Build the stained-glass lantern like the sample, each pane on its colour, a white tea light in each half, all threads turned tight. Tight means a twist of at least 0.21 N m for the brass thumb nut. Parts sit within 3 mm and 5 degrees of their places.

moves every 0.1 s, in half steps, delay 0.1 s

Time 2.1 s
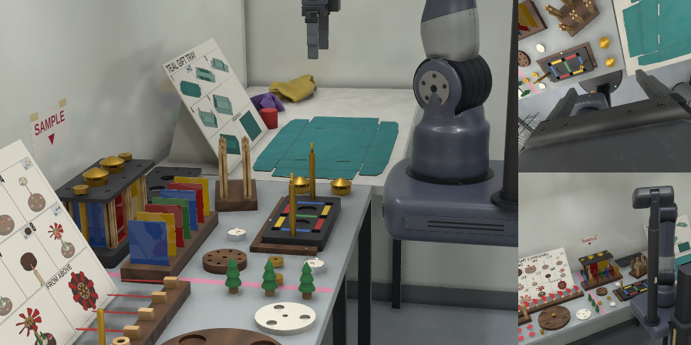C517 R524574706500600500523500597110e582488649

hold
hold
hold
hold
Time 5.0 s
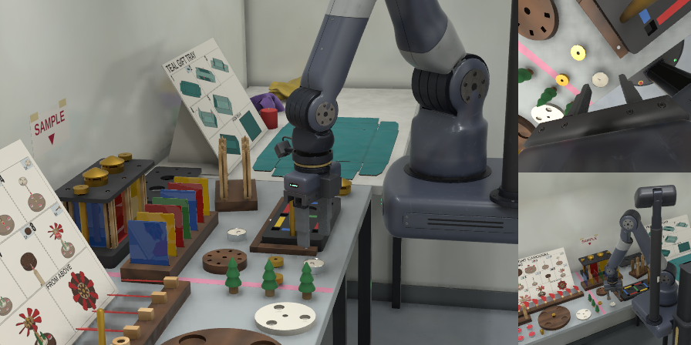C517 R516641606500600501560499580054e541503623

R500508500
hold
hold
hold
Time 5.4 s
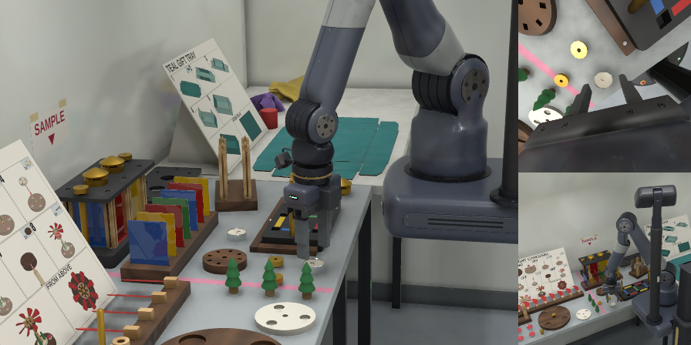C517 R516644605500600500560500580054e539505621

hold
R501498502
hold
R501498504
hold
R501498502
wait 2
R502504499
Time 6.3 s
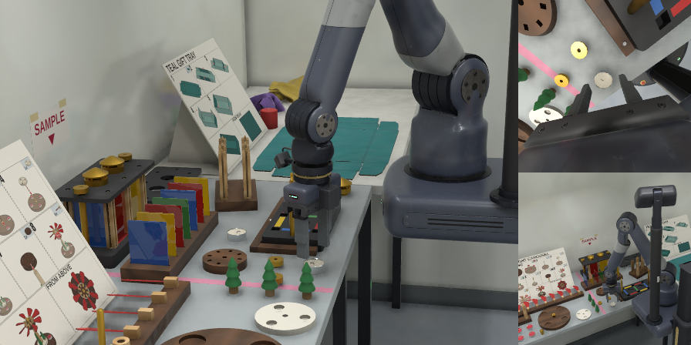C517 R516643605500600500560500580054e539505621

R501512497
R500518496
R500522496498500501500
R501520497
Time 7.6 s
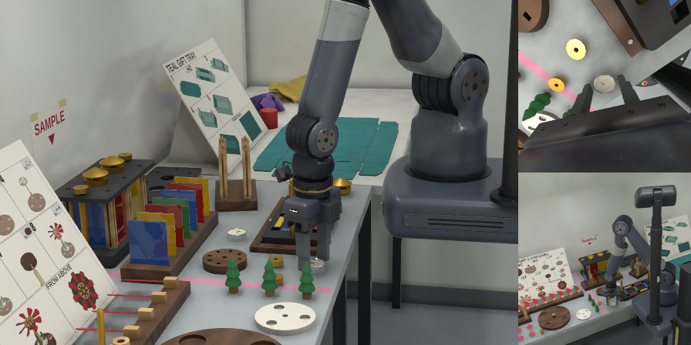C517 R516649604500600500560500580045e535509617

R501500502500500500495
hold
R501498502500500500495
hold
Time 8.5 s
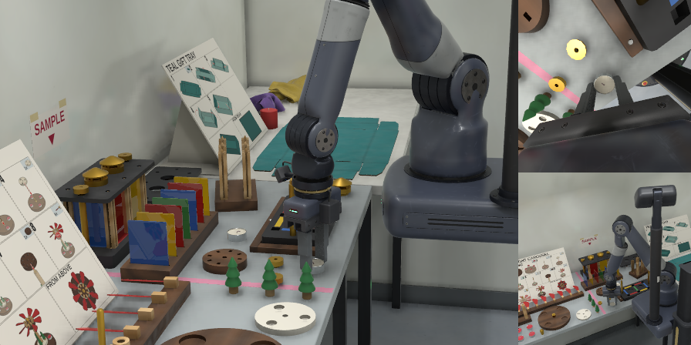C517 R516650604500600500560500580036e535509618

hold
R501484502
R501464502500502500500
R502436510500504500500
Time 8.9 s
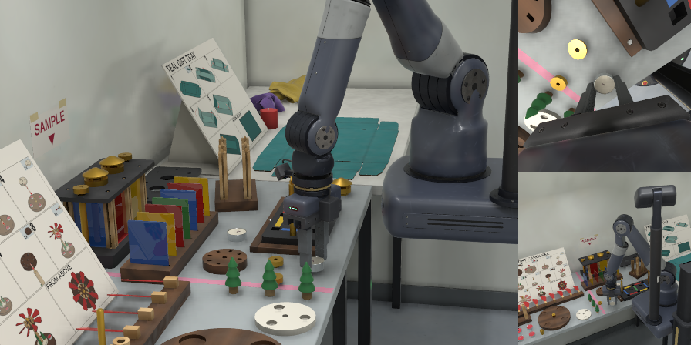C517 R516647604500600500560501580036e536509618

R499412520500506500500
R498396539500512500500
R494394558501518497500
R492398574501524497500
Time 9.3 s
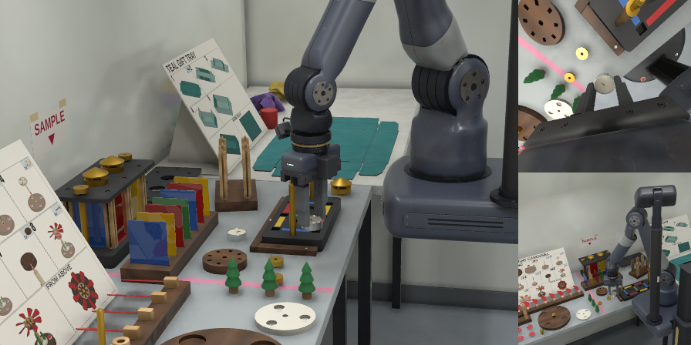C517 R516628610500600499566501575036e549497630

R491410583500526500500
R489424596501530502500
R489444600502532499500
R490478592502530499500
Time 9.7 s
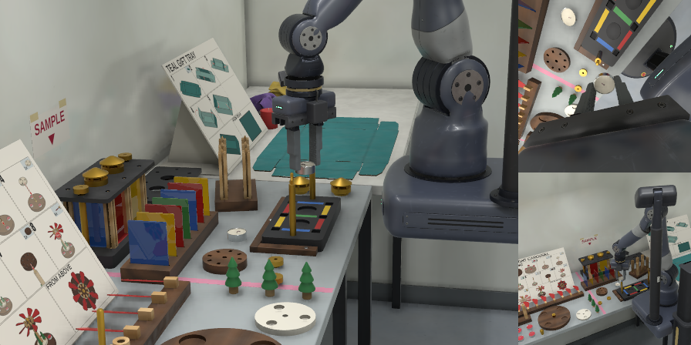C517 R514609628500600499580501560036e567490646

R490510581502526499500
R491546567502522499500
R493578554502518499500
R497604537500512500500
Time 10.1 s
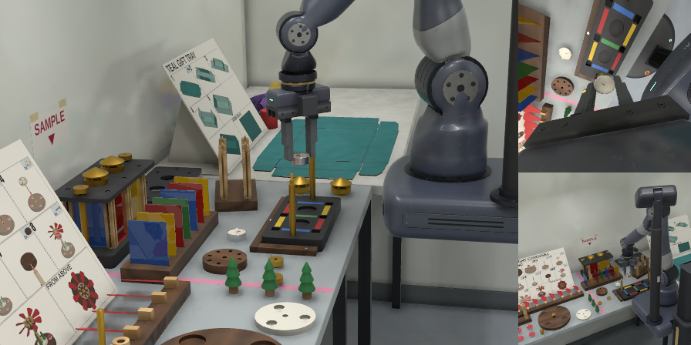C517 R512614644500600499590500544036e567489650

R498614522501508502500
R500604511
R501582504
R503548501
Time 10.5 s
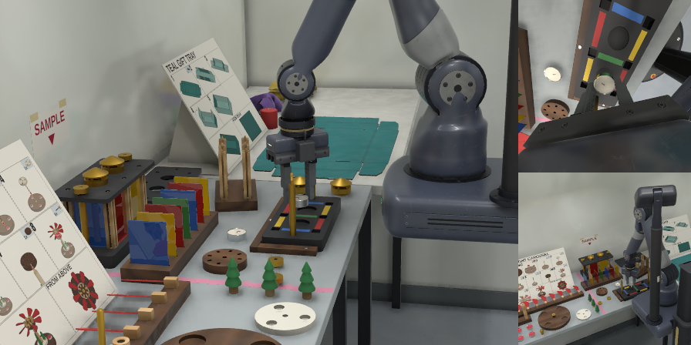C517 R511637649500600500592500540036e543497650

R502522499
hold
R501502502
R501500502
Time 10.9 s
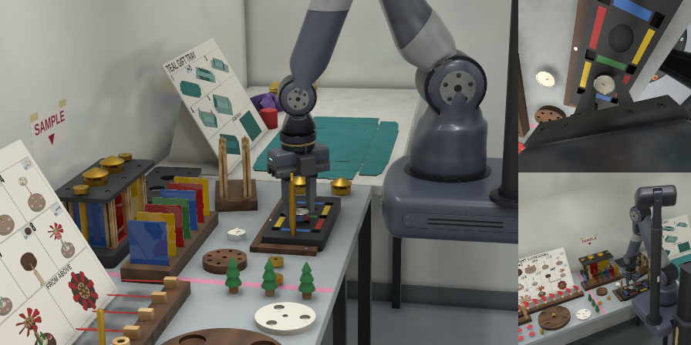C517 R511642648500600500592500540036e535502650

hold
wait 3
R502498499
hold
hold
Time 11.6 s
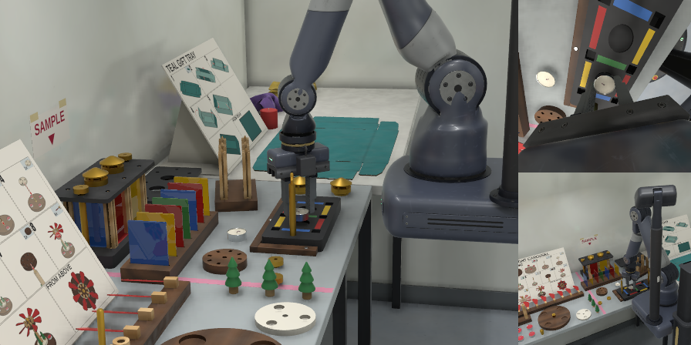C517 R511642648500600500592500540036e535502650

hold
R502502499
R500504496
R500506496
R501508497
R500508500
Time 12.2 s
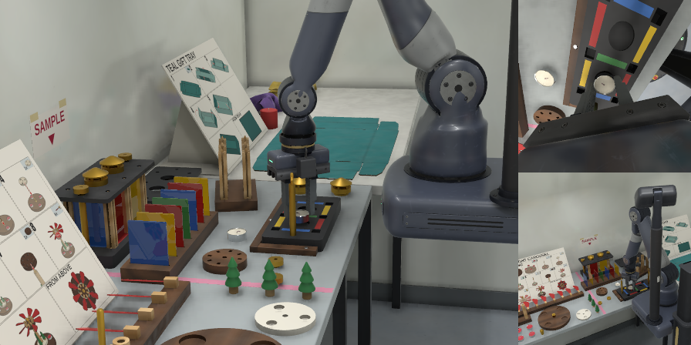C517 R511643647500600500592500540036e534502649

R501506502
R501508502
R503508501
R501508502
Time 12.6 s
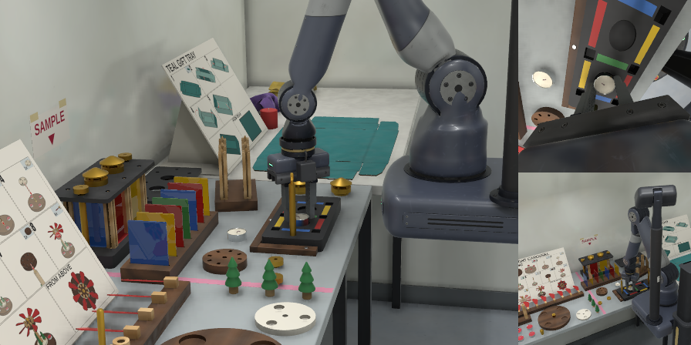C517 R511644647500600500592500540036e532504649

R500508500
R500508500
hold
hold
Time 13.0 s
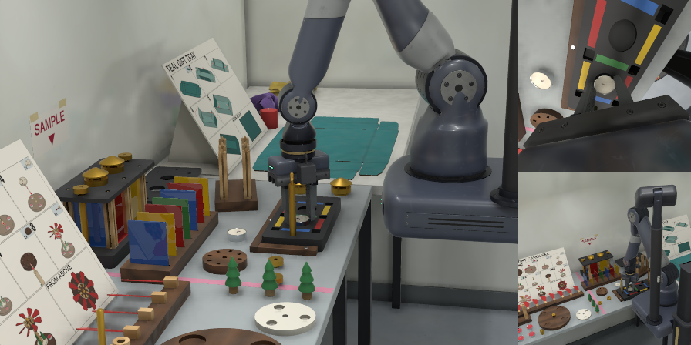C517 R511645647500600500592500540036e531504649

R501504502500498500512
R501500502
R501500502500500500500
hold
R500498500
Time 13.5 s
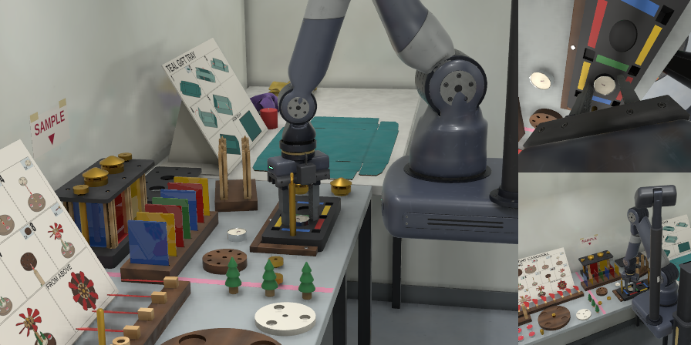C517 R511645648500600500592500540048e531505649

hold
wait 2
R498488501
R487476501500498500503
R463474497500496500500
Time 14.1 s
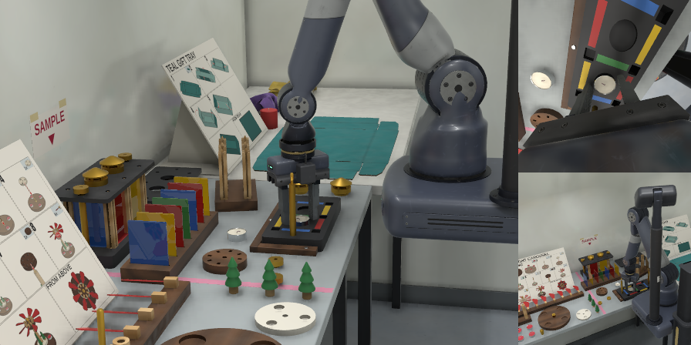C517 R511644647500600500592500540048e532504649

R436478494500494500503
R409490492500490500500
R398504491500488500500
R405512491500488500500
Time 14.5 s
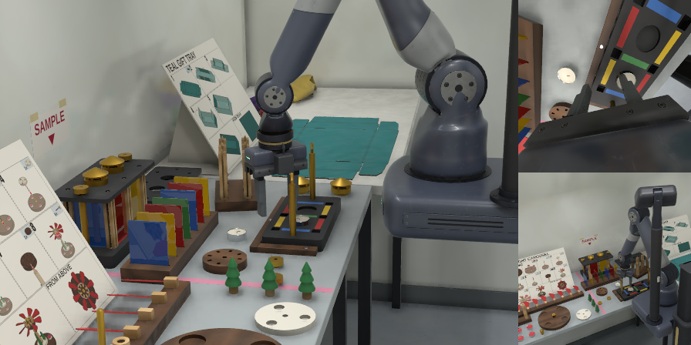C517 R498640646500600500590500544054e531504649

R427516493500492500500
R458514497500496500500
R482508498
hold
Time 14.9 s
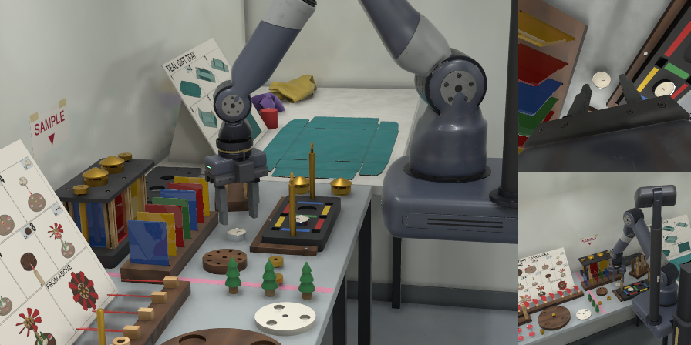C517 R481643645501600500587499550054e523511648

hold
hold
hold
R502504499
R501512497
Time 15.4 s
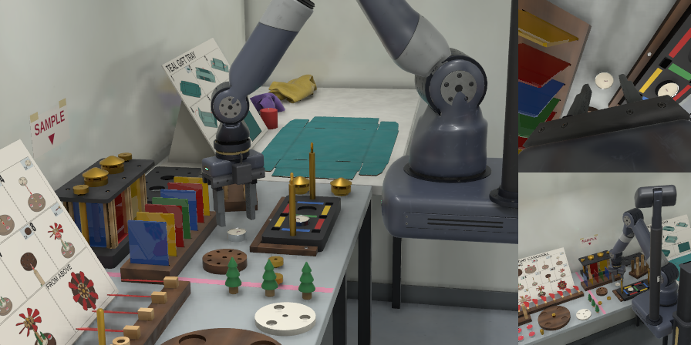C517 R481644645501600500587499550054e522511648

R500518496
R501522497
R502520499
R502516499
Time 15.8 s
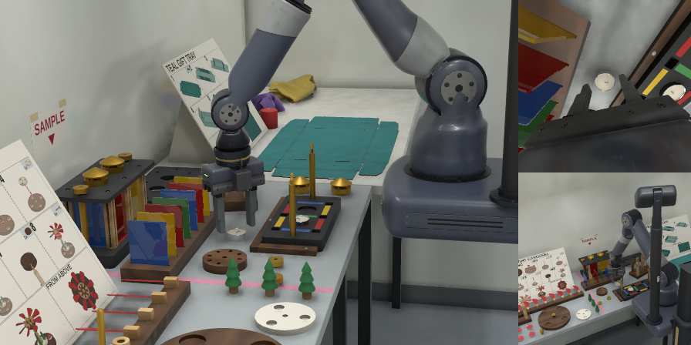C517 R481647644501600500587499550054e519514647

R503508501
hold
hold
R502498499500500500495
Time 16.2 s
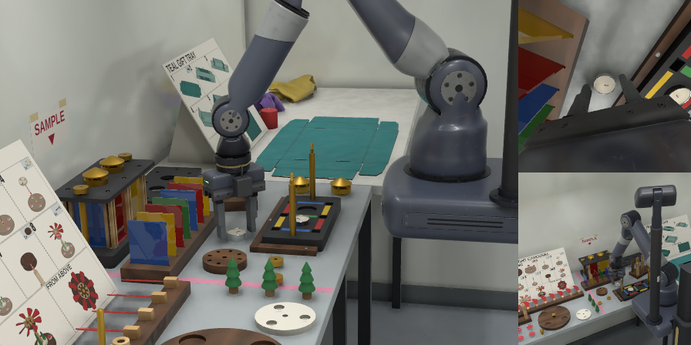C517 R481650644500600500587500550054e518515647

hold
R501500502498500501495
hold
R503498501500500500495
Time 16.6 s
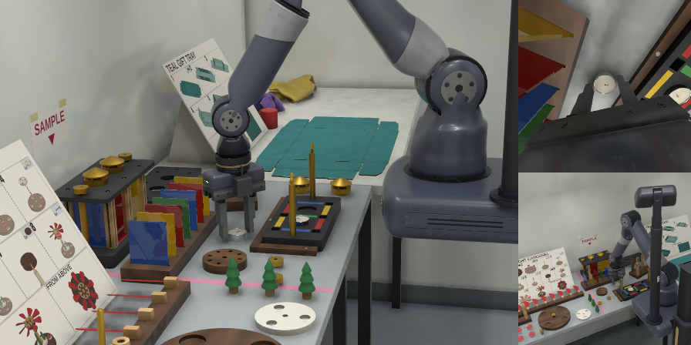C517 R481650644500600500587500550045e518515647

R502498499
R500498500501498502495
R501500502
R503500501500500500495
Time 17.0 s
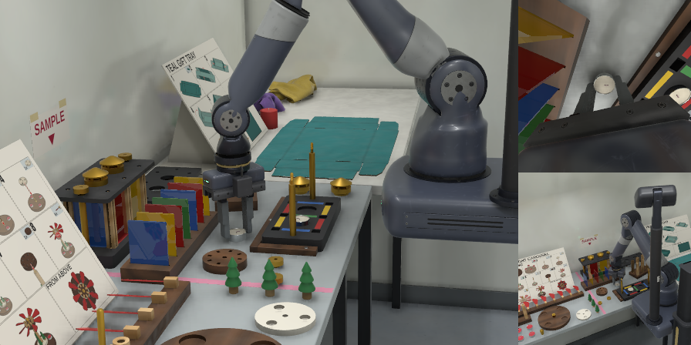C517 R481650644500600500586500551037e518515647

hold
R503500501500500500495
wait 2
R503486503
R508472505
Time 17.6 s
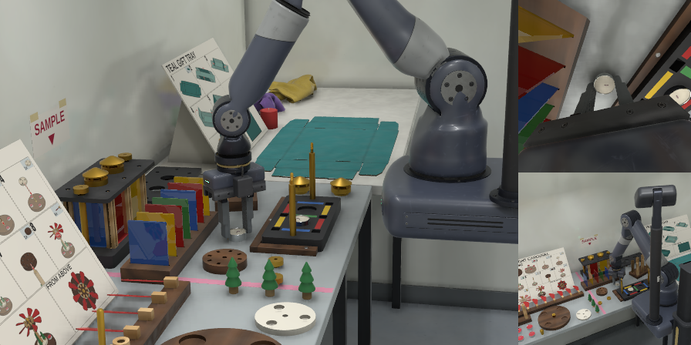C517 R481650644500600500586500551036e518515647

R525460516
R545456530
R569464547
R589478560
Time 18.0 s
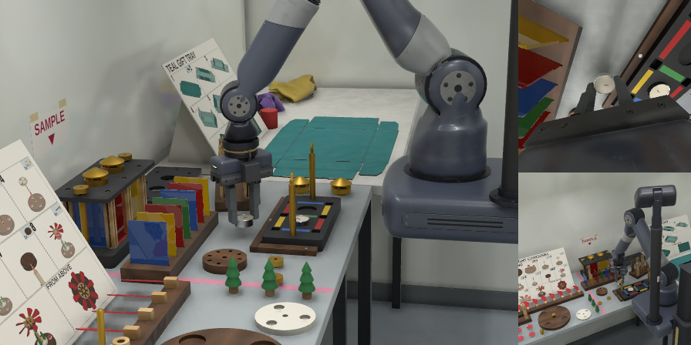C517 R486642647500600500586500551036e525509649

R600492567500498500500
R597500564
R583508556
R566512544
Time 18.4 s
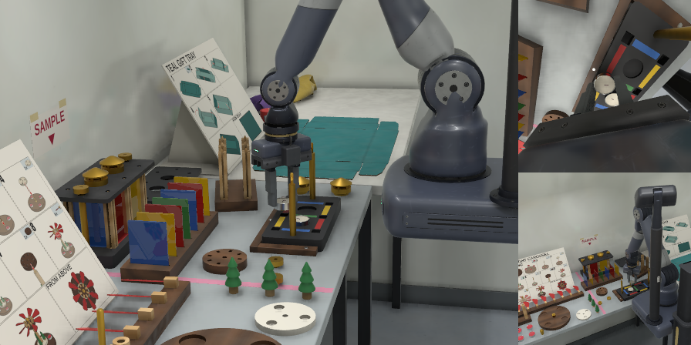C517 R506640660499600499586501551036e535502657

R540510526
R519506512
hold
hold
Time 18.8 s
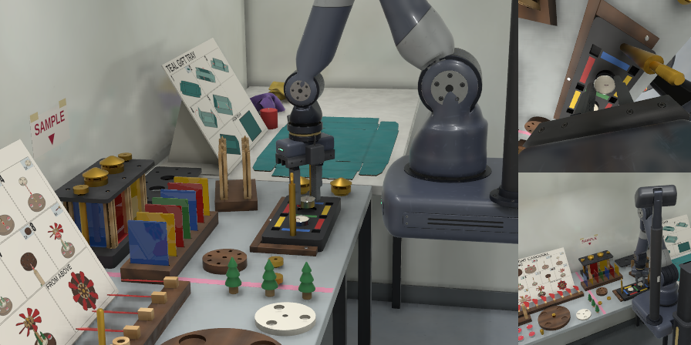C517 R515642666500600500586500551036e537501662

hold
R501502502
R501504502
R501506502
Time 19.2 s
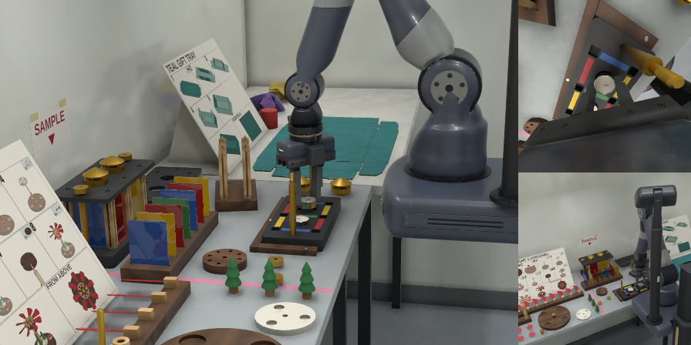C517 R516642667500600500586500551036e536502662

R500506500
R500508500
R500508500
R500508500
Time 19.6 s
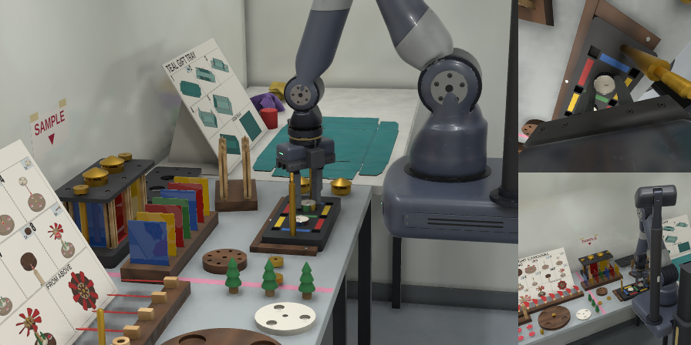C517 R515644667500600500586500551036e534503663

R503508501
R503510501
R500512500
R500510500
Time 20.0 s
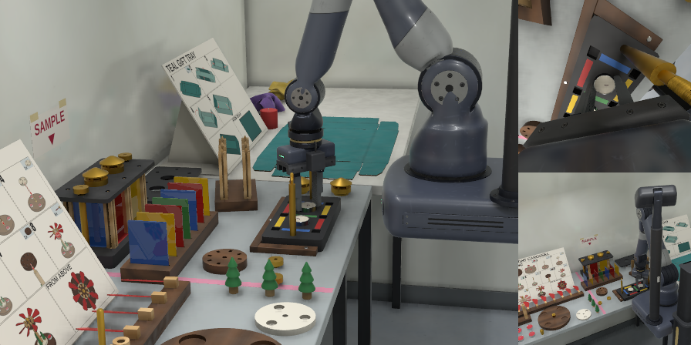C517 R516645667500600500586500551036e533504663

hold
hold
R500504500500500500512
R500500500
hold
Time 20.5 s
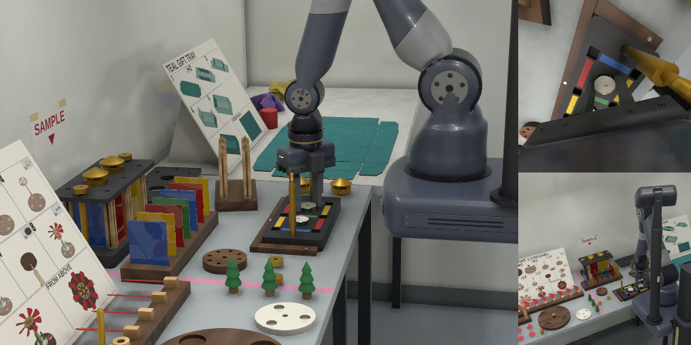C517 R516646667500600500586500551043e533504663

hold
hold
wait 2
R501486502
R499468503500498500500
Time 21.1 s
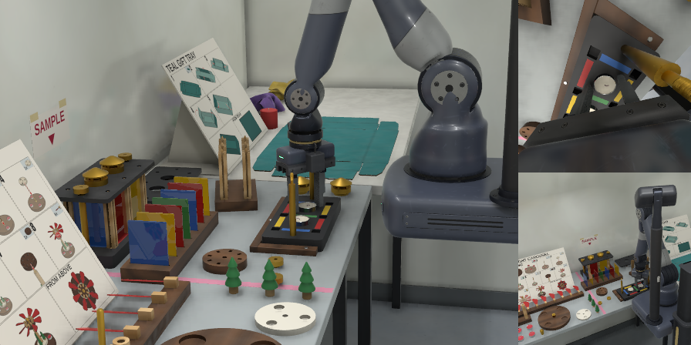C517 R515645667500600500586500551048e532504663

R492442507500490500500
R480422516500480500495
R462412529500462500500
R445414540500442500495
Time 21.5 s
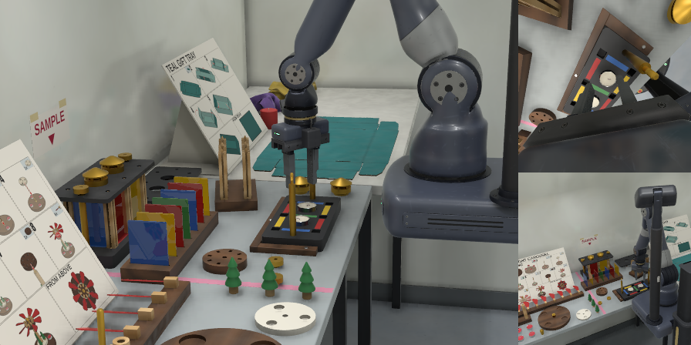C517 R512631669500600500579500561043e544497661

R427428551500428500500
R418442561500418500496
R416462562500416500500
R423478557500422500500
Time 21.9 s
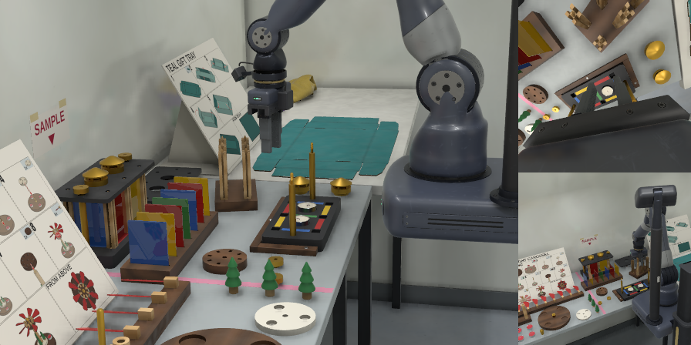C517 R496617681500600500536500593034e551495662

R440492544500438500500
R462502529500458500500
R482506513500480500500
R495508504
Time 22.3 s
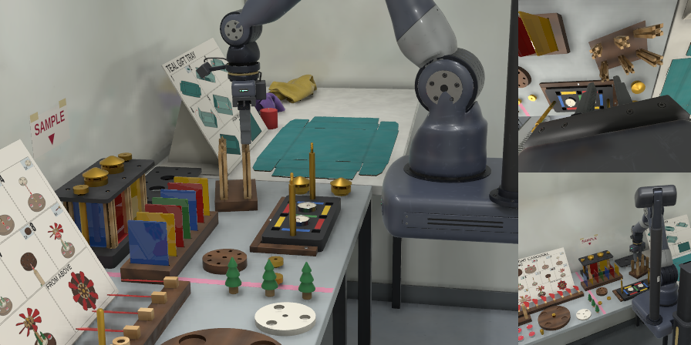C517 R485615689500600500496500600034e543499667

hold
R502502499501500502500
hold
hold
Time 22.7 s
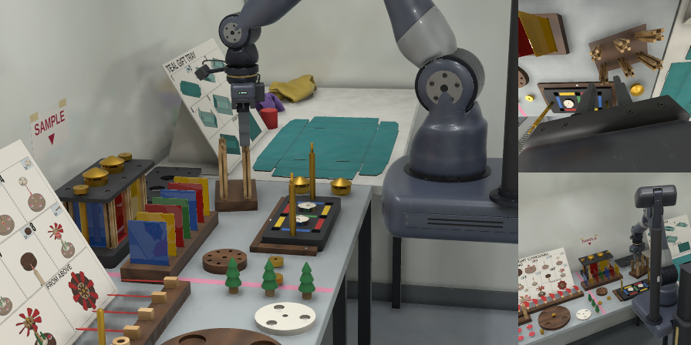C517 R485617689500600500495500600034e542499668

R504510499
R506522498
R506534498
R504540499
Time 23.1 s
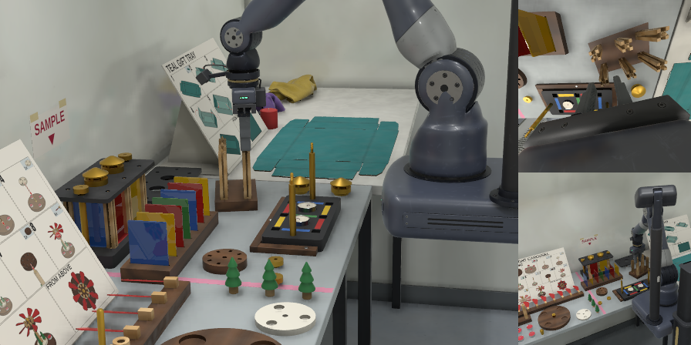C517 R485620689500600500495500600034e541500668

R502538499
R500528500
R502516499
hold
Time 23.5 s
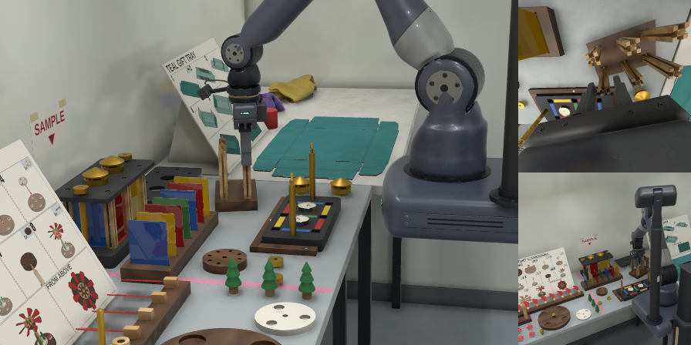C517 R485627689500600500495500600034e536503670

hold
R501498502500500500466
hold
hold
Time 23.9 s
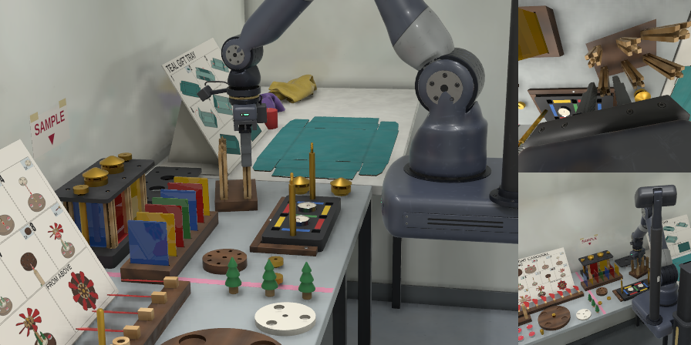C517 R485627689500600500495500600027e536504670

hold
hold
hold
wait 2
R502484499
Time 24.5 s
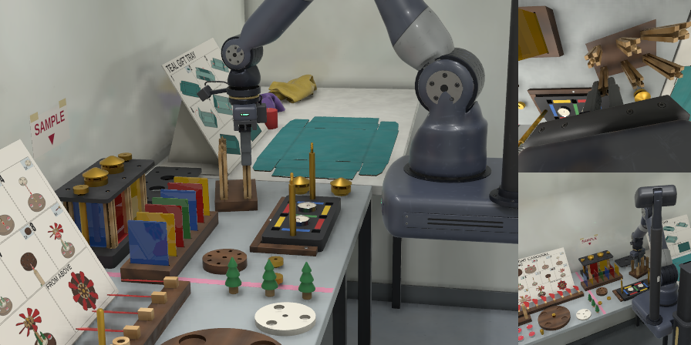C517 R485627689500600500495500600016e536504670

R502468499
R503458497
R506462493
R518472474500504500500
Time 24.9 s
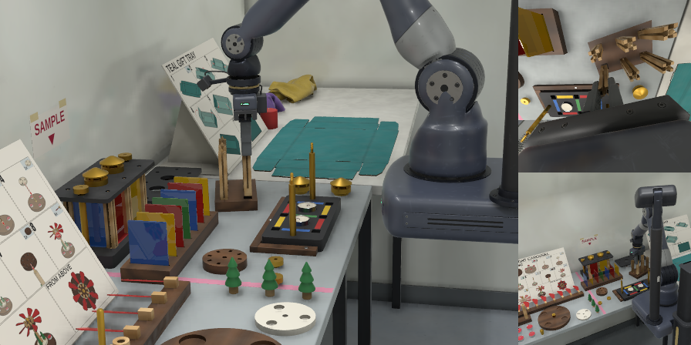C517 R485621688500600500495500600015e539501668

R534486449500508500500
R552492423500512500500
R566492402500514500500
R571494394500514500500
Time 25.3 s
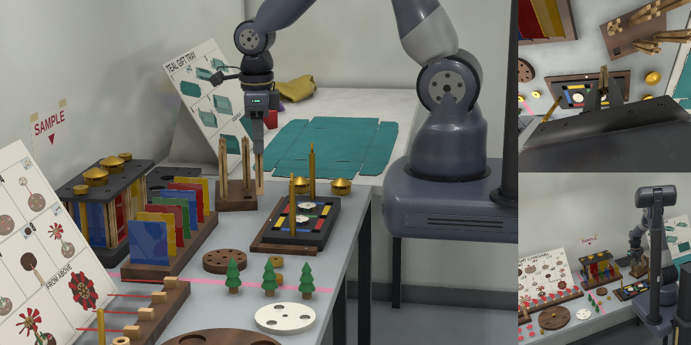C517 R494618675499600500502500600015e546496662

R572496390499516498500
R572498391497516499500
R571500394498516501500
R565502405498514501500
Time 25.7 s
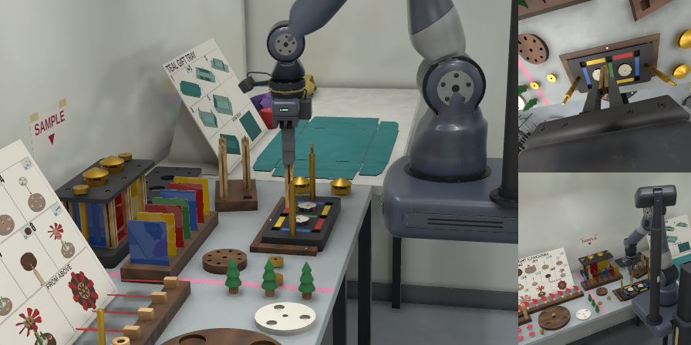C517 R509617651500600501514499599015e558491652

R553504420497512499500
R534510449497508499500
R516516475499504498500
R505518492
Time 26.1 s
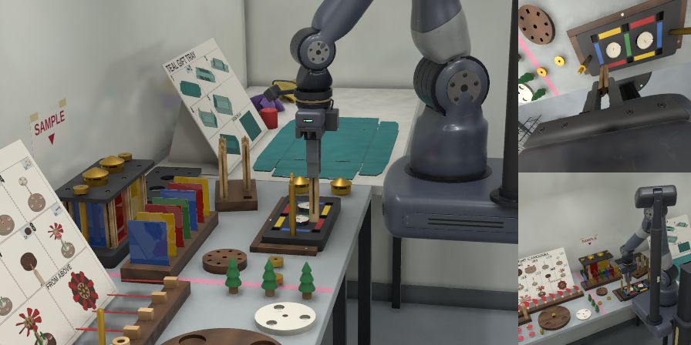C517 R518619637499600500521500598015e565490647

R501514497
hold
R501502502
hold
